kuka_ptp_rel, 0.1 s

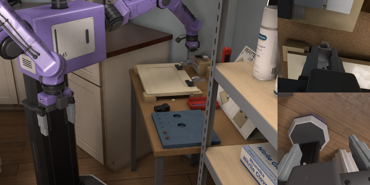R joints 166 28 5 140 118 44 -149, 340 -250 981, 0 0 -100, -1 -100 0, 94. L joints 143 67 -62 57 29 -60 -21, 152 804 868, 0 0 -100, 77 -64 0, 23. Torso joints 785. Base. Camera 1145 -757 1548, -60 67 -44, 74 67 1

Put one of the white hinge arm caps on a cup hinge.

R: PTP_REL {A1 -0.03, A2 -0.03, A3 0.07, A4 -0.02, A5 0.01, A6 0.01, A7 0.04}
L: PTP_REL {A1 -0.86, A2 0.69, A3 1.12, A4 -0.97, A5 -0.61, A6 -0.52, A7 0.68}
L: GRIP(0.0)
